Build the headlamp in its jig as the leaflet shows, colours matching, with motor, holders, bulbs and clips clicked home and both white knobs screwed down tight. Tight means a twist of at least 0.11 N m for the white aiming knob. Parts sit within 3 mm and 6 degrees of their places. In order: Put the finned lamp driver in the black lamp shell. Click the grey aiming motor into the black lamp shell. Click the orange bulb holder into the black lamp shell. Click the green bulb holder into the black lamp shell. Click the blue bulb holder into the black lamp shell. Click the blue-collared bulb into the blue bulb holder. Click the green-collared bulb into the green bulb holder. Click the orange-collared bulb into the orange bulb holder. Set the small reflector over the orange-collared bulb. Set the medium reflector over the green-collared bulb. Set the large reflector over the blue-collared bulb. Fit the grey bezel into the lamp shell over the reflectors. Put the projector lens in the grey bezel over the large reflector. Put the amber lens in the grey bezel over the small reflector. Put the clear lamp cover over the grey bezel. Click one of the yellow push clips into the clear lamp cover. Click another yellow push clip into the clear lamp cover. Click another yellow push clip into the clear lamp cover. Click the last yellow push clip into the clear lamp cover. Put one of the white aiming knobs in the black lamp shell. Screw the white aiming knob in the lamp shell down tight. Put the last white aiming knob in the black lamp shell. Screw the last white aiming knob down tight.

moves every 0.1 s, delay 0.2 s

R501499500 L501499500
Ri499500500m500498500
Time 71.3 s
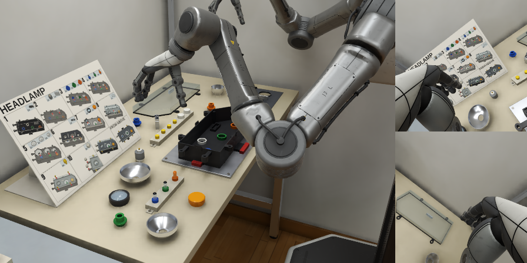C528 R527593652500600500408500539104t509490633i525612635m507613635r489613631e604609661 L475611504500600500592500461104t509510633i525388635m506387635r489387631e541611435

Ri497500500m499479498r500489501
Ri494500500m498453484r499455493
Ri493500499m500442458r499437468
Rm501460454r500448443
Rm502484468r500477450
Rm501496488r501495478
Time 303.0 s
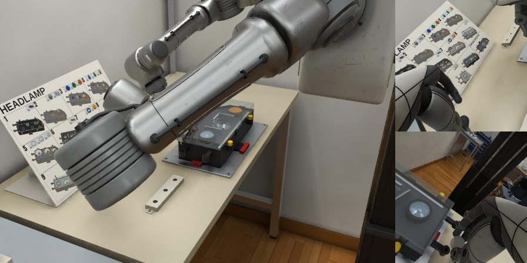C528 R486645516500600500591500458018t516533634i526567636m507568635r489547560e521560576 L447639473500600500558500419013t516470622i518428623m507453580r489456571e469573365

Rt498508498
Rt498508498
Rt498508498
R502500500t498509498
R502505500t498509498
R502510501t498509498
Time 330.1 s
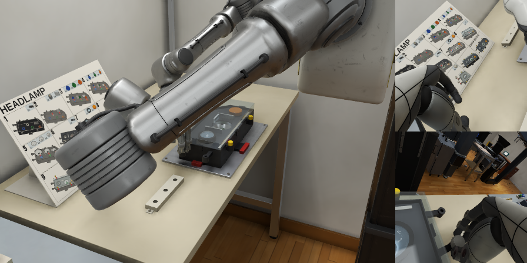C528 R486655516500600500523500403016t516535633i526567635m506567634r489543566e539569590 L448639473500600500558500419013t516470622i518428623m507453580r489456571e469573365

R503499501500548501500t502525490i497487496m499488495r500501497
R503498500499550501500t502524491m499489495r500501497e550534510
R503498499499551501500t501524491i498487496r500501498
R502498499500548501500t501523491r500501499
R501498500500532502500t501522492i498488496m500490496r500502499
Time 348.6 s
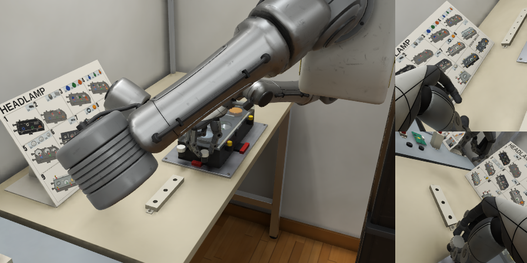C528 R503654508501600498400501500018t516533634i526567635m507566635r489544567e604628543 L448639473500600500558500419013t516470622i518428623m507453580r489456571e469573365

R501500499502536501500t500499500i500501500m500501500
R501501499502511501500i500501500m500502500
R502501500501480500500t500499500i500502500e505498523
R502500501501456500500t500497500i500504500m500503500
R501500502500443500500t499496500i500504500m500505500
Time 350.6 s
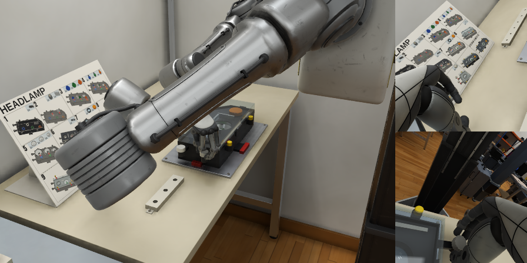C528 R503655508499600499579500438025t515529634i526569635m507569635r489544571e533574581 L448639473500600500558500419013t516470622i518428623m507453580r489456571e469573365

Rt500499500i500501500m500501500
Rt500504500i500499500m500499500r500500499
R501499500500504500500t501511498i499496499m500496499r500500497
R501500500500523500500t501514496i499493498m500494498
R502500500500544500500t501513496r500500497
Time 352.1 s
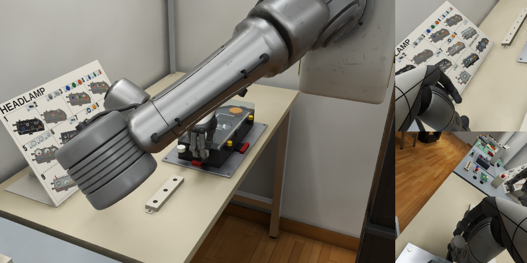C528 R503654508502600500433501426018t516533634i525567635m507566634r489545561e586605583 L448639473500600500558500419013t516470622i518428623m507453580r489456571e469573365

R501500499502560501500t501513496
R501499499502559501500t500509498i499495499m500497499
R501499499502559500500t500503500i500498500m500499500
R501499499502556500500t500499500i500501500m500501500e496518412
R501499499502536500500
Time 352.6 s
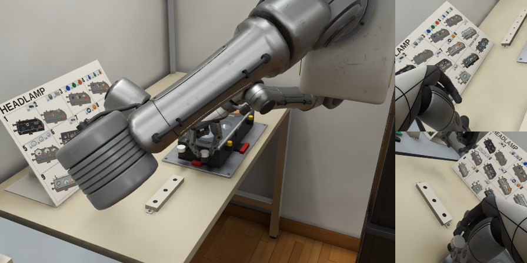C528 R503654508500600499402501521018t516533634i525567635m507566635r489547560e603629538 L448639473500600500558500419013t516470622i518428623m507453580r489456571e469573365

R501500499502511500500i500501500m500501500
R501500501501480500500t500499500i500501500m500501500e499496538
R501499501500456500500t500497500i500503500m500503500
R502499502500444500500t499496500i500504500m500504500e496476592
R502499501499441501500m500503500
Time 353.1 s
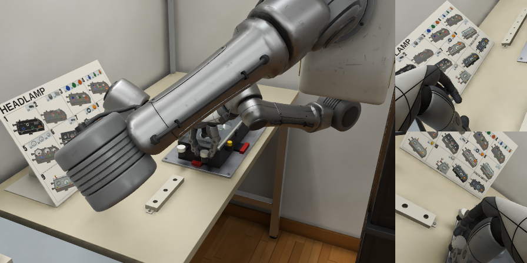C528 R503655508500600500409500542022t515531634i526569635m507569635r489547560e601629539 L448639473500600500558500419013t516470622i518428623m507453580r489456571e469573365

R501499501499440500500i500502500m500502500r500498505
R501498500499440500500i500502500m500501500r500499505
R501498500498441500500m500501500r500499506
R501498501498441499500m500501500r500499505
R501498502498442499500r500499505
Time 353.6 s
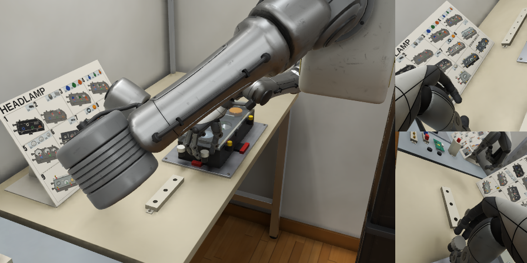C528 R503655508499600502418501443030t515527634i526573635m507573635r489546565e587606582 L448639473500600500558500419013t516470622i518428623m507453580r489456571e469573365

R500498503498442499500r500498504e421427530
R500498503499442498500e423439509
R500497502499441498500i500499500m500499500
R501497500499441498500t500499500i500496500m500496500
R501497498499441498500i500496500m500496500
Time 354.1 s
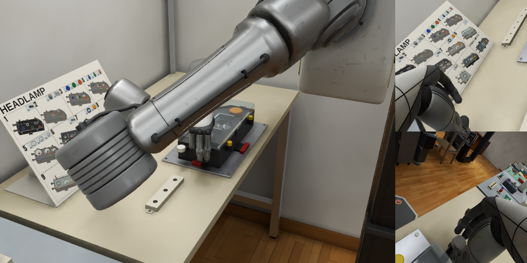C528 R503655508499600502508502400030t515528634i526574635m507574635r489543571e550575594 L448639473500600500558500419013t516470622i518428623m507453580r489456571e469573365

R501498498500441498500t500499500i500496500m500496500
R501498498500444498500t500502500i499500500m501500500
R501498499500464499500t500507499i499498499m500498499r500500499
R501498500501485499500t500502500i500498500m500498500r501500500
R502499501t500503500
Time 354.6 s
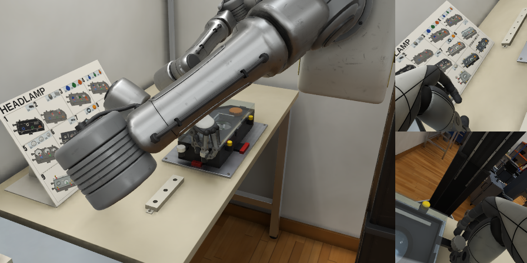C528 R503655508500600499588500452025t515528634i525570635m507570635r489543571e528569579 L448639473500600500558500419013t516470622i518428623m507453580r489456571e469573365

Rt500501500i500501500m500501500
Rt500506499i500499499m500499499r499501498
Rt500506498r499500497
R501500500500512500500t500504499i500499500r500500497
R502500500500534500500t500505499i500498500m500498500r500500497
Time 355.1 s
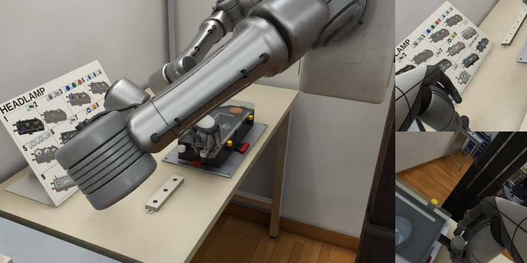C528 R503654508500600500590500457020t516532634i525568635m507568634r489544570e527569578 L448639473500600500558500419013t516470622i518428623m507453580r489456571e469573365

R502499501500551501500t500506499i499497500m500498500r500500497e539507533
R503499502499558501500t500508498i499496499m500497499r500500497
R503499502499559501500t501510498r500501497
R503500501499559501500t501511497i500495498m500497498r500501497
R502500500499559501500t501511497i499494498m499496498r500501497
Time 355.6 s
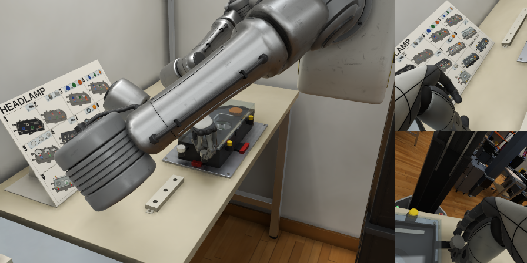C528 R502654508500600501539501408019t516533634i525568635m507566634r489544565e545573592 L448639473500600500558500419013t516470622i518428623m507453580r489456571e469573365

R502499499499559501500t500511497e573551500
R503499498499558501500t501512497i499493498m500496499r500501498
R502499498500559502500t501512497
R501499498500560502500t501512497r500502499
R501499498501560502500t501513496
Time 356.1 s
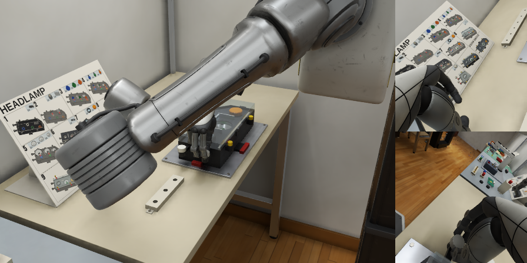C528 R503655508502600500441501419018t516533634i525568635m506565634r489545561e580598589 L448639473500600500558500419013t516470622i518428623m507453580r489456571e469573365

R501499498501559502500t501513496
R500499498502559501500t501513496
R500499498502559501500t500507498i499497499m500499499
R500499498502560501500t500501500i500501500m500501500e501529406
R500499498502547501500t500500501
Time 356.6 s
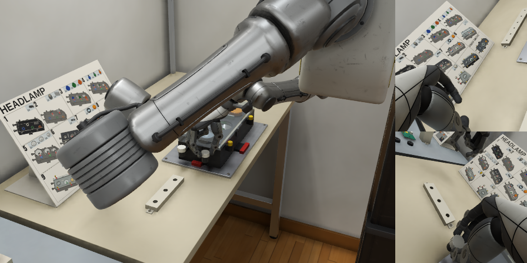C528 R503655508501600499401501511018t516532634i526567635m507565634r489547560e600626548 L448639473500600500558500419013t516470622i518428623m507453580r489456571e469573365

R500499498502525500500t500499500i500501500m500501500
R500499500501495500500i500502500m500501500
R501499501501466500500t500500499e502491550
R502499502501448500500t500497499i500504500m500503500
R502499502500442500500i500502500e492469590
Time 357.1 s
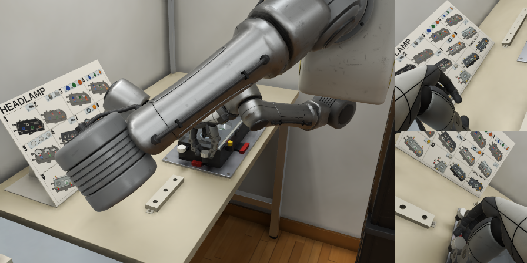C528 R502655508500600500413500550023t515530634i526569635m507568634r489547560e600629538 L448639473500600500558500419013t516470622i518428623m507453580r489456571e469573365

R501499501499441500500m500502500
R501498500498441500500t500499500i500501500m500503500r500498504
R501498500498441500500t500500501i500502501m500503501r500499505
R501498501498441500500r500499506
R501498502498441499500r500499506
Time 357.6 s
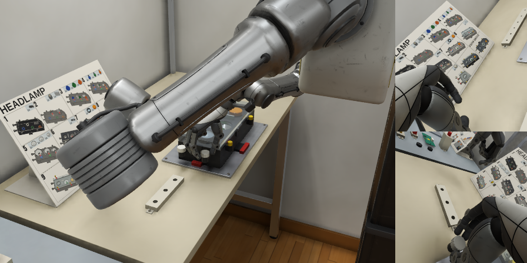C528 R503655508500600502412501452029t515527633i526572635m507572634r489546563e588608580 L448639473500600500558500419013t516470622i518428623m507453580r489456571e469573365

R500498502498442499500m500501500
R499498503499442499500r500499503e417426517
R499498503499442499500t500497500e423443497
R500497501499441498500t500499500i500496500m500497500r500499502
R501497499499441498500i500494500m500496500
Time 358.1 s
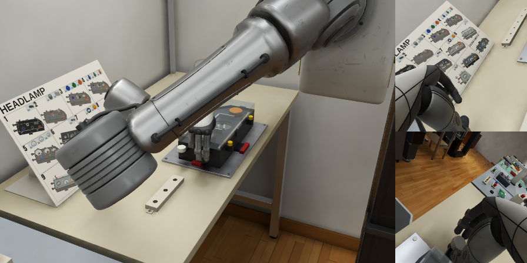C528 R503655508499600501487501401029t515529634i526574636m507574635r489544570e558579596 L448639473500600500558500419013t516470622i518428623m507453580r489456571e469573365

R501496499500441498500m500496500
R501497499500440498500i500499500m500496500
R501498499500452499500t500504499i500498499m500499500r500500499
R501499500501475499500t501509498i499495498m500498499r500500497
R501499501t501514497i499493498m500497498r500500497
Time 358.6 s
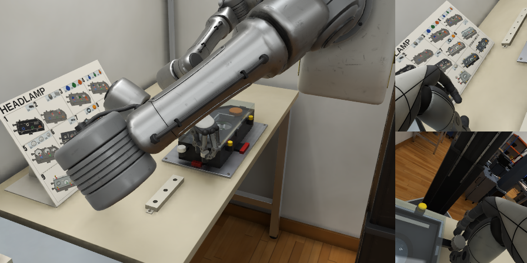C528 R503655508499600499579500439026t515528634i526569636m507569635r489543572e530567582 L448639473500600500558500419013t516470622i518428623m507453580r489456571e469573365

Rt501511497m500497498r500500497
Rt500506499m500498499r500500497
R501499501500513500500t500506499m500497500r500500497
R501499501500535500500t500508498i499493498m500496499r500500497e523503522
R502499501500552500500t500510498i499492498r500501497
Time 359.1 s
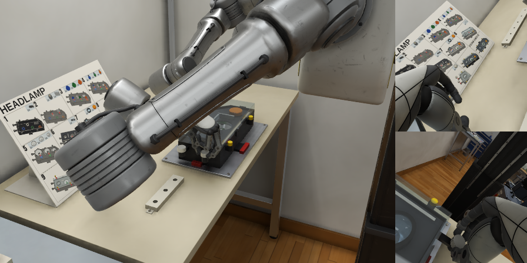C528 R503655508500600500590500457018t516534633i526568635m507568634r489543567e525567578 L448639473500600500558500419013t516470622i518428623m507453580r489456571e469573365

R502499501500557501500t500510497r500501497
R502500501499559501500t500511497i498491498m500496499r500501497
R501500501499559501500t500512497m500495499
R502499500499559501500t500511497r500501498
R502499499499558501500t500511497i499490497e574554503
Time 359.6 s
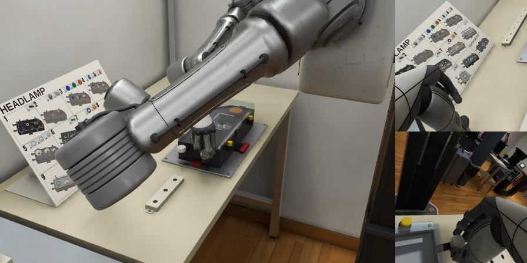C528 R503655508501600501519501402017t516534633i526568636m507567634r489545562e549572595 L448639473500600500558500419013t516470622i518428623m507453580r489456571e469573365

R502500499499559502500t500511497i499491498m499496499r500502499
R502500499500559502500t500510497i499493498m500498499
R501499499500559502500t500509497i499495498m500499499
R501500499501560502500t500508498
R501499499501560502500t500507499i499496499m499500500
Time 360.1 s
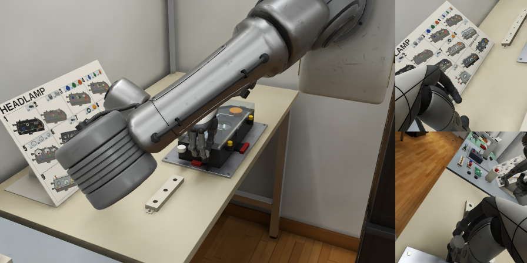C528 R503654508502600500433501426017t516533634i526566636m507566635r489547560e578596590 L448639473500600500558500419013t516470622i518428623m507453580r489456571e469573365

R501499499501560501500t500511497i498494498m500498499
R500499499502559501500t500506499i499497499m500499500
R500499499502559501500t500500499i501500500m501500500e501531410
R500499499502547501500t500499500m500501500
R501499499502525500500i500501500m500501500
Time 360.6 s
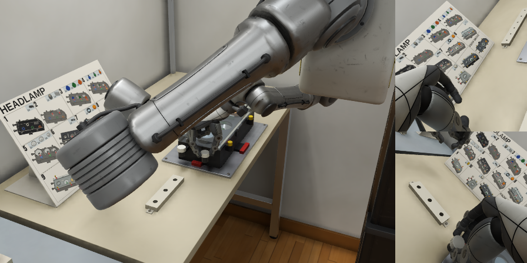C528 R503654508501600499405501531018t516532634i526567635m507566634r489547560e599628542 L448639473500600500558500419013t516470622i518428623m507453580r489456571e469573365

R501499500502496500500t500500499i500502500m500501500
R501500501501467500500t500499500m500501500e502488550
R501500502500448500500t499496500i500504500m500504500
R502499502499441500500e492465590
R502498501499441500500
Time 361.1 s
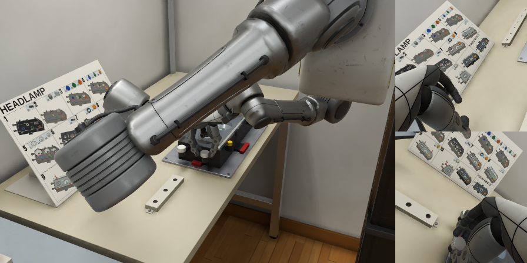C528 R503655508500600501406500533023t515529634i527568635m507569635r489547560e598626550 L448639473500600500558501419013t516470622i518428623m507453580r489456571e469573365

R501498500498441500500t500499500i500503500m500502500r500498504
R501498500498441500500t500501500i499503500r500497507
R501498500498441500500m500502500r500497507
R501498501498441499500r500499506
R500497502498442499500t500499500
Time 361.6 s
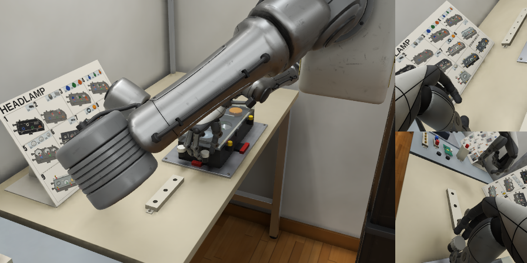C528 R503655508500600502424501434030t515527634i526574635m507573635r489544566e580599588 L448639473500600500558500419013t516470622i518428623m507453580r489456571e469573365

R500497503498442499500
R499498503499442498500t499497501e420438494
R500497502499442498500t500498501i500497500m500498501r500500501
R501496499499441498500i500495500m500496500
R502496498499440498500i500495500m500496500r500500501
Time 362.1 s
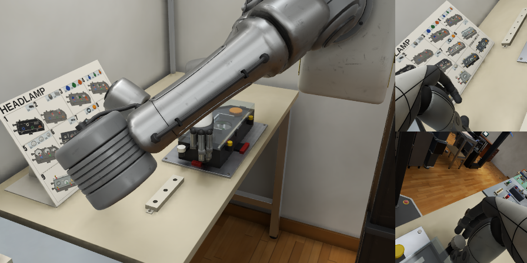C528 R503655509499600501517502402031t515527634i525574635m507574635r489544570e542567593 L448639473500600500558500419013t516470622i518428623m507453580r489456571e469573365

R502498498500440498500i500495500m500495500
R501498498500453498500t501506499i500499500m500499500
R500498499501476499500t501512498i499497499m500497499r500500497
Rt501516496i499495498m500495498
Rt501512497i499494498r500500497
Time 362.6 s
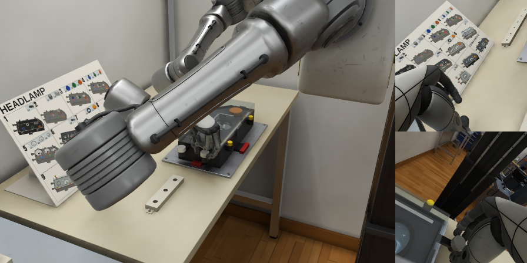C528 R503654508500600499589500455023t515530634i526569636m507569635r489544571e524564578 L448639473500600500558500419013t516470622i518428623m507453580r489456571e469573365

Rt500507498r500500497
Rt500508498r500500497
R502499500500503500500t500510497i499493498m500496498r500500497e499497500
R502499500500522500500t500512497i499492498m500495498r500501497
R502499501500544500500t500507498i499495499m500497499r500501497
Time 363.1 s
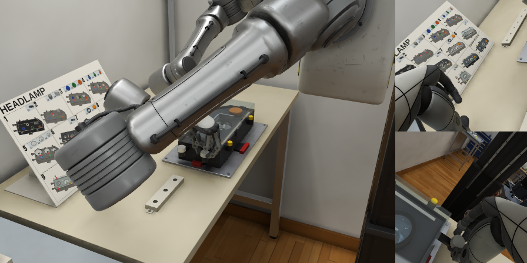C528 R503654508500600500590500456018t516534634i525568635m507567635r489544566e524564577 L448639473500600500558500419013t516470622i518428623m507453580r489456571e469573365

R502500501500556500500t500509497i499494498r500501497
R502500501499559501500t500511497m499497499e545505536
R502500501499559501500t500512497i499493498m499496499r500501498
R502499500499559501500t500512497m500496499e560525526
R502499499499559501500t500511497r500501499
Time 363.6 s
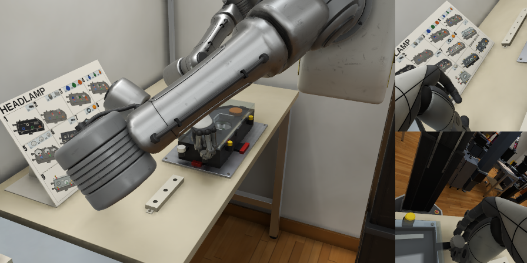C528 R503655508500600501530501404018t516534633i526568635m506567634r489545561e543566594 L448639473500600500558500419013t516470622i518428623m507453580r489456571e469573365

R502499498499559502500t500511497
R502500498499558502500t500512496
R502499498500559502500t500512497m500497499
R501499499500560502500t500511497i499495499m500498499
R501499499501560502500t500511497
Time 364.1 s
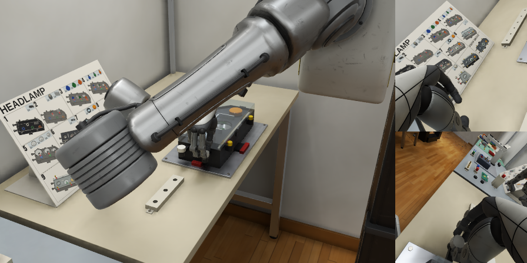C528 R503655508502600500441501419017t516533634i526567635m507566634r489546560e572590594 L448639473500600500558500419013t516470622i518428623m507453580r489456571e469573365

R500499499501560502500t500511497
R500499499501559501500t500508498i499496499m500498499
R500499499502560501500t500503500i500499500m500499500e508541409
R500499499502556500500t500499500i500501500m500501500
R501499499502536500500
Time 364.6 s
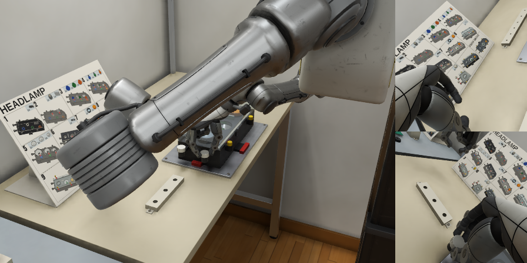C528 R503654508500600498402501521018t516533634i526568636m507567634r489546560e597626550 L448639473500600500558500419013t516470622i518428623m507453580r489456571e469573365

R501500499502511500500i500502500m500501500
R501500500502480500500t500500499m500501500e499492530
R501499501501456500500t500497500i500503500m500503500
R501499502500444500500t499495500i500505500m500505500r500499503e496469584
R501499501499441500500m500505500r500498506
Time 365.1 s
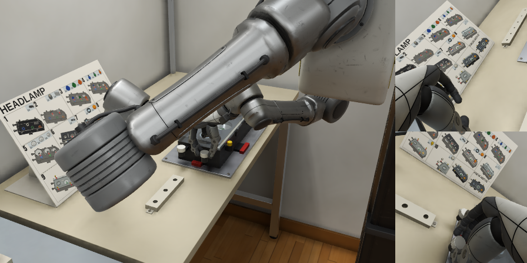C528 R503655508500600500413500550022t515531634i526570636m507569635r489546560e597628541 L448639473500600500558501419013t516470622i518428623m507453580r489456571e469573365

R501499500498440500500t500498500i500502500r500497507
R502498500498441500500r500499506e463438579
R502498500498441499500r500500505
R501498501498441499500
R500498501498441499500r500500502
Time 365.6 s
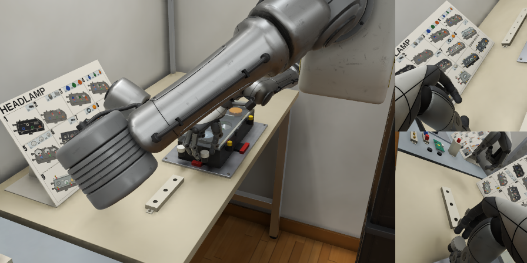C528 R503655508499600502418501443031t515527634i526574636m507574635r489543568e581600588 L448639473500600500558500419013t516470622i518428623m507453580r489456571e469573365

R500498503498442499500e414415519
R500498504499443498500
R500498503499444498500i500498500e427447482
R500497501499443498500i500494500m500496501
R502496498499442498500i500494500
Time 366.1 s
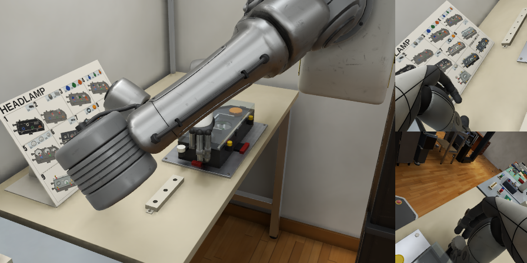C528 R503655508499600502497501400029t515529634i526574636m507574635r489544571e549568596 L448639473500600500558500419013t516470622i518428623m507453580r489456571e469573365

R502496497499441498500m500495500
R501498498500443498500t500501500m500499499e457498457
R501499499501461499500t500507499i499496499m500497499r500500499
R500498499501483499500t501512498i499494498m500496498r500500497
Rt501514497i499493498m500494498r500500497
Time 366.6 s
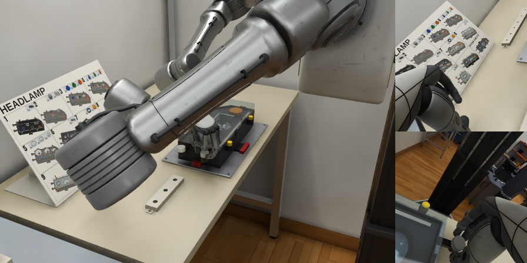C528 R503655508499600499587500451025t515528634i526568636m507570635r489544571e522561578 L448639473500600500558500419013t516470622i518428623m507453580r489456571e469573365

Rt500508498m500496499r500500497
R502499500500503500500t500506498i499493498r500500497
R502499500500521500500t500506498r500500497
R502499500500542500500t500507498r500500497
R502499501500555501500t500508498r500501497e537501537
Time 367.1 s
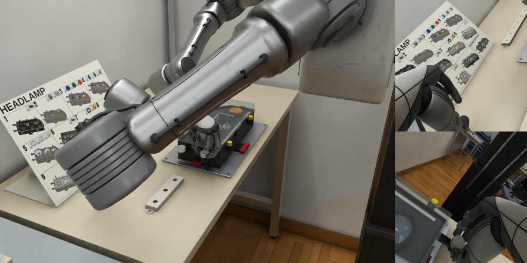C528 R503655508500600500589500453018t516532633i526567635m507567634r489544566e523561579 L448639473500600500558500419013t516470622i518428623m507453580r489456571e469573365

R501499501500559501500t500510498m500497499r500501497
R501500501500559501500t500511498i499493498m500496499r500501497e547507534
R502499500499558501500t500511497r500501498e565534529
R503499499498558501500t500511497i498492497
R503499499498559501500t500511497i498493498r500502499e587574500
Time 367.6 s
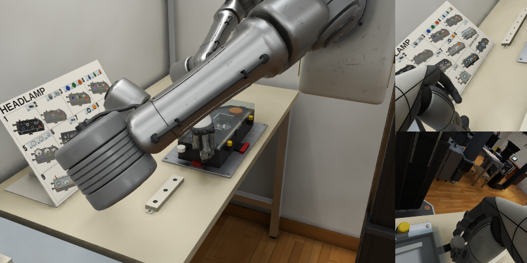C528 R502655508501600502511502401018t516533634i526566635m507567635r489545561e546566596 L448639473500600500558500419013t516470622i518428623m507453580r489456571e469573365

R503499499499559502500t500511497
R502499499500559502500t500511497
R501499499501560502500t500510497m500497498
R501499499501560502500t500509498
R501499500502560501500t500509498i499494498m500498499
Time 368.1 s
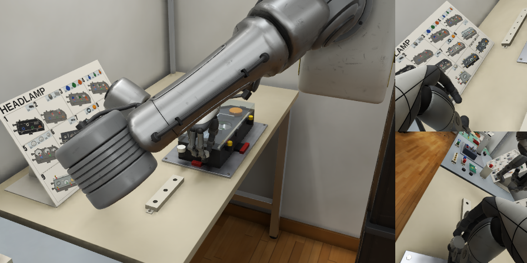C528 R503654508502600499427501432018t516533634i525566636m507566635r489547560e579597590 L448639473500600500558500419013t516470622i518428623m507453580r489456571e469573365

R500499500502559501500t500507498i499495498e521551415
R500499500502559501500t500503499i500498499m500499499
R501499499502557501500t500500499i500501500m500501500e498529416
R502499499502539500500t500500499
Rt500499500i500501500m500501500
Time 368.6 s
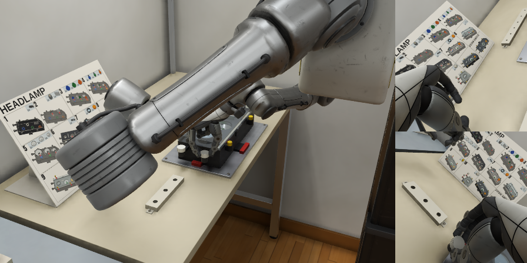C528 R503655508500600498408501539019t515531634i526566635m507567634r489547560e597628543 L448639473500600500558500419013t516470622i518428623m507453580r489456571e469573365

Ri500501500
Rt500497501i500503500m500502500
Rt499497500i500504500m500504500
Ri500505500m500504500r500499503
Rt500499500i500504500m500503500r500499505
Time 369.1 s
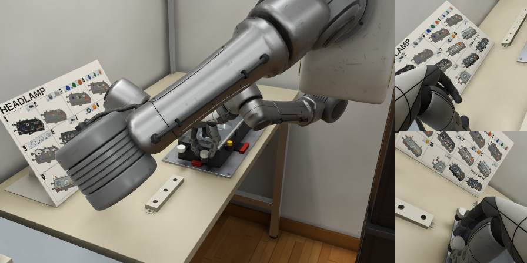C528 R503654508500600500420500559024t515529634i526569635m507569635r489547560e596629537 L448639473500600500558500419013t516470622i518428623m507453580r489456571e469573365

Rr500499506
R501499502m500501501r500499506
R501499502500490500500r500498505
R501499501500469500500m500501500r500498504
R501500501499451500500e502476573
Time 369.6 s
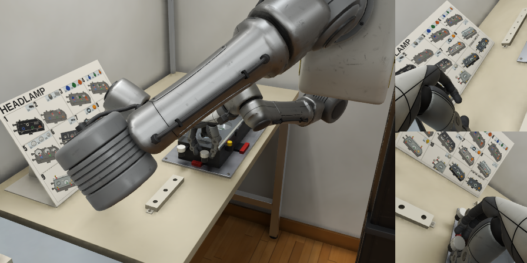C528 R503654508500600500419500559030t515527634i526574635m507574635r489545568e596629539 L448639473500600500558500419013t516470622i518428623m507453580r489456571e469573365

R502499502499444500500
R502498502499442500500r500500501e484454586
R501498500498442500500
R501498500498443500500
R501498500498443500500
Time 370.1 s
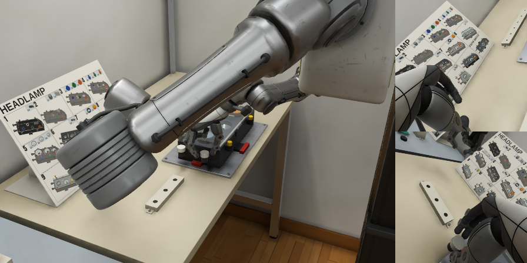C528 R503655508500600502403501475031t515527634i526574635m507574635r489544571e590611577 L448639473500600500558500419013t516470622i518428623m507453580r489456571e469573365

R501498501498442499500t500502500i500497500m500498500
R501498502498442499500t500503500i500495500m500496500
R500498503498444498500t500498501i500495500
R499498504499445498500i500495500m500496500e416427495
R499497502499454499500i500495500m500496500e436452484
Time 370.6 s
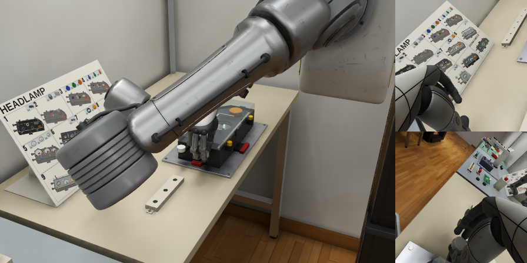C528 R503655508499600502472501404024t515531634i526570636m507572635r489544571e556573597 L448639473500600500558500419013t516470622i518428623m507453580r489456571e469573365

R501496499498473498500t499500500i500499500m499500500
R502497500t501509498i499495498m499498499r500500499
Rt502520495i498491497m499494497r500500497
Rt503529490i498486495m500488495
Rt502521493i498488496m500491496r500500497
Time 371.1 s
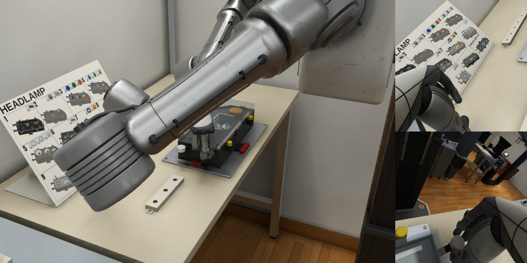C528 R503654508500600500523500403020t516532634i526567635m506568635r489544571e539561593 L448639473500600500558500419013t516470622i518428623m507453580r489456571e469573365

R501499500500501500500t501520493i498487496m500490497r500500497
R502500500501516500500t501520493m500490496r500500497
R502500500501535500500t501520493r500500497e535519515
R502499500500547501500t501520493r500501497
R502499500499550501500t502522492i497487496m499490496r500501497
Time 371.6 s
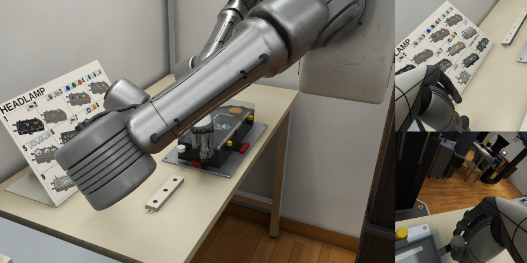C528 R503655508501600500516500401016t516535634i526567635m507567634r489544566e541562594 L448639473500600500558500419013t516470622i518428623m507453580r489456571e469573365

R502499500499551501500t502524491i497487495m499489496r500501497
R502499500500550502500t502525491i497486495
R501499500500536502500t502523491i498486495r500501498
R501499500t501522492i498487496m500490496
R500499500501504501500t501521493i498488496r500502499
